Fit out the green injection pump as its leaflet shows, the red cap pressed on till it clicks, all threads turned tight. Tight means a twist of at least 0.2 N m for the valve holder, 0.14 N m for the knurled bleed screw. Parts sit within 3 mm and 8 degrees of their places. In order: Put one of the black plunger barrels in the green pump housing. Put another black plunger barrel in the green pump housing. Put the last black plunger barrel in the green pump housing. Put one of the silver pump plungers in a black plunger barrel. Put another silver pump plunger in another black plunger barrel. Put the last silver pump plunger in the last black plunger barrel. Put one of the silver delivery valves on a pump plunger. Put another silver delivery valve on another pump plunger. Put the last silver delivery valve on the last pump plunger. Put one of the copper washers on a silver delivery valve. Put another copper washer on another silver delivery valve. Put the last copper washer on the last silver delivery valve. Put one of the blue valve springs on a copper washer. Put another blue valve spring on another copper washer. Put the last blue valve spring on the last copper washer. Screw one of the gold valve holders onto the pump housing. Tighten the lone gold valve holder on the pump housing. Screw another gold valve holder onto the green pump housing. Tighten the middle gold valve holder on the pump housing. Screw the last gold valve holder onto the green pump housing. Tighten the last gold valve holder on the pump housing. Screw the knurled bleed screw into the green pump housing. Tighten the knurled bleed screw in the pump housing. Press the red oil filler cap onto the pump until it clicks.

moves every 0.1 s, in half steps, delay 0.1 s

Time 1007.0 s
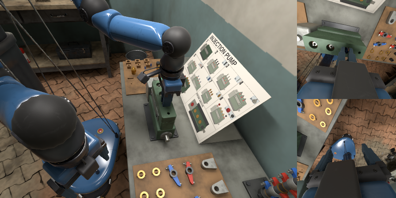C548 R466604281500600500445500417094e402568323 L518606342500600500517500401016e456548392

hold
hold
L500484500
L499470504
L496468518500496500500
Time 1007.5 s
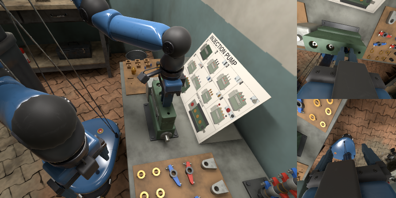C548 R466604281500600500445500417094e402568323 L518604342500600500517500401016e456548392

L493476536500490500503
L488490562500484500500
L485502584500478500500
L482508598500474500500
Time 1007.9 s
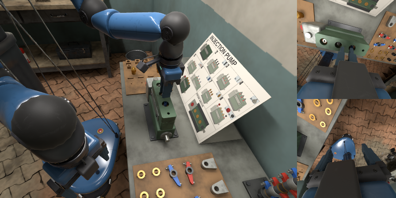C548 R466605280500600500445500417094e402568323 L516601355500600500528500404019e451555400

L481510601500472500500
L481512601500474500500
L481514600502474501500
L481520600502474501500
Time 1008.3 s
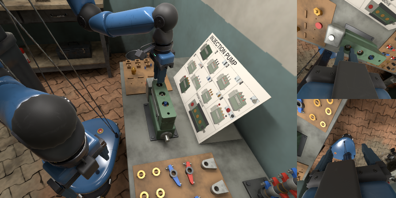C548 R466604281500600500445500417094e402568323 L512603374501600499545499411019e442562413

L482528598502474501500
L483534596502474501500
L483536596500474500500
L483538596500474500500
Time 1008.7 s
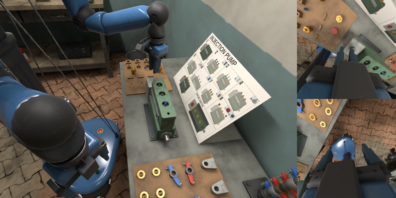C548 R466604281500600500445500417094e402568323 L508609396500600500562500422019e432566422

L481538593502476501500
L481536593502476501500
L481538593500474500500
L483538594501474498500
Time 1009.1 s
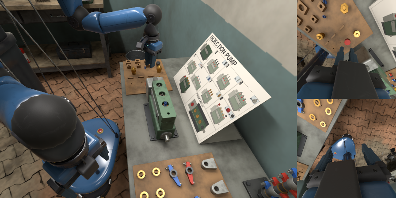C548 R466604281500600500445500417094e402568323 L504617417500600500576500435019e424567427

L483538594503476499500
L483536589502478501500
L484532581502478501500
L489524560502484501500
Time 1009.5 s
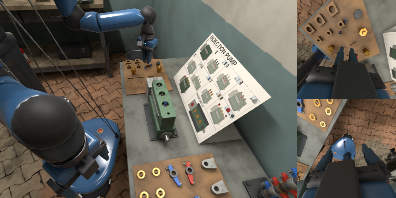C548 R466604281500600500445500417094e402568323 L500626437500600500587500450019e420568429

L495514538501490498500
L498506518
L500502506
L500500500502500501500
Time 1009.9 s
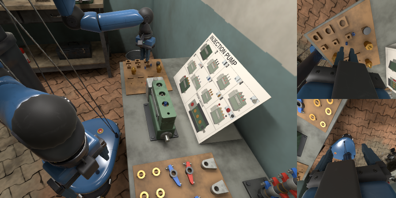C548 R466604281500600500445500417094e402568323 L498628444500600500590499456019e420568430

hold
L500502500
L502516501
L502532501
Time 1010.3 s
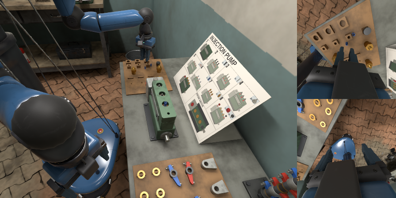C548 R466604281500600500445500417094e402568323 L498629444500600500590500456019e420568430

L500548500
L500554500
L498544499
L498528499
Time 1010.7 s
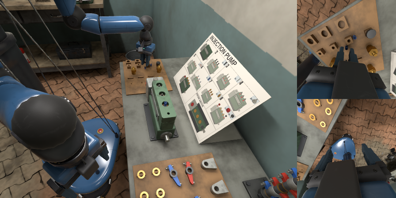C548 R466604281500600500445500417094e402568323 L499640444500600500590500456019e421568430

L500512500
hold
hold
L498500499500500500488
hold
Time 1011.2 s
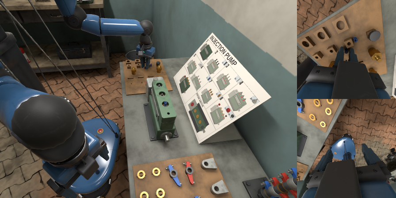C548 R466604281500600500445500417094e402568323 L499642444500600500590500456019e421568430

hold
hold
hold
hold
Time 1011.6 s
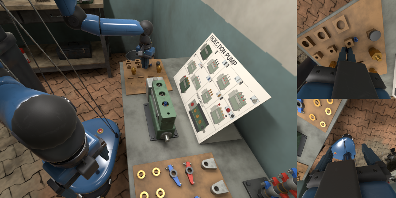C548 R466604281500600500445500417094e402568323 L498642444500600500590500456009e421568430

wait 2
L501480496
L503462486
L507454462
L512452436
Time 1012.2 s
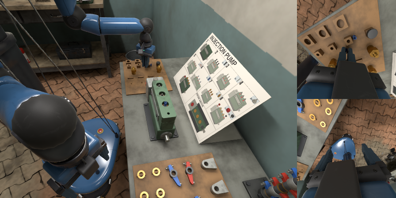C548 R466604281500600500445500417094e402568323 L499637442500600500590500456009e420568429

L517450417
L519448407
L517446404
L517444406
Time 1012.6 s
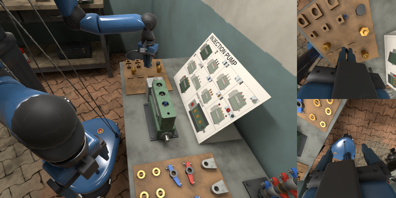C548 R466604281500600500445500417094e402568323 L503626423500600501590500456009e423568427

L519444407
L519444405
L517444404
L517446404
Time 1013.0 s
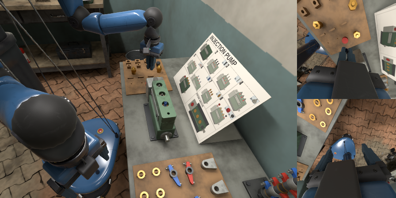C548 R466604281500600500445500417094e402568323 L507613402500600501590500456009e431566422

L520450403
L519456400
L520466397
L520478397
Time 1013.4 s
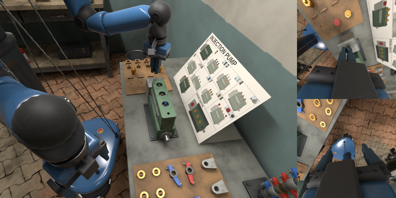C548 R466604281500600500445500417094e402568323 L511603381500600501590500456009e442562413

L519488399
L517496404
L514498426
L509498452
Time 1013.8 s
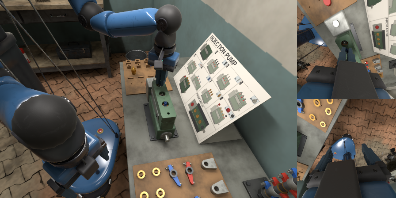C548 R466604281500600500445500417094e402568323 L515601359500600501590501456009e450555402

L504500478
hold
hold
hold
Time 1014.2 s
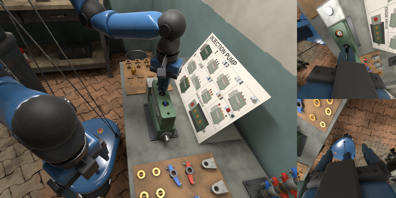C548 R466604281500600500445500417094e402568323 L516601355500600501590500456009e451554400

hold
hold
L500506500
L500512500
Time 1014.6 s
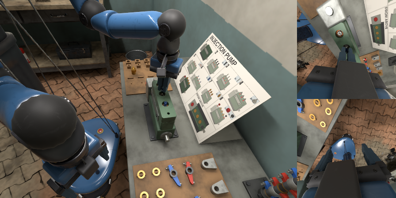C548 R466604281500600500445500417094e402568323 L516601355500600500590500456009e451554400

L498516499
L500516500
L500516500
L500514500
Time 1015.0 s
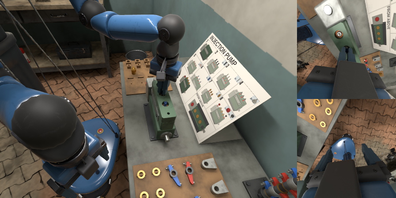C548 R466604281500600500445500417094e402568323 L516605355500600500590500456009e451555401

L500508500
hold
hold
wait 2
L498500499500500500507
